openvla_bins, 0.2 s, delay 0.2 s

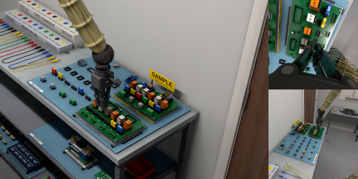R -135 54 1764, -6 83 56, -72 35 -60, 8. Base. Camera 1147, 6 -83 -56

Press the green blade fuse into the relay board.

131 138 127 128 128 128 0 128 128 128
